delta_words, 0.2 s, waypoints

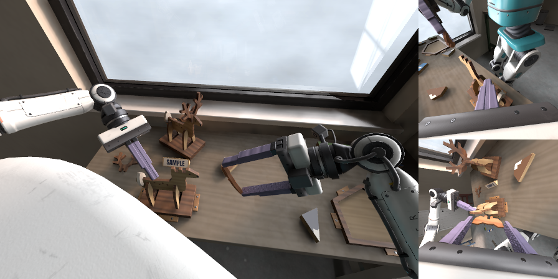R 70 377 234, -80 57 17, 51 80 -31, 93. L -162 436 278, 53 64 -56, -72 -1 -69, 0. Base. Head 35 46. Camera 588, 0 72 69, 100 0 0

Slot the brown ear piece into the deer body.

R left 31 up 29 away 13 tipnear 15 cw 8 tipleft 2 close 12 L down 7 tipaway 0 B500500500
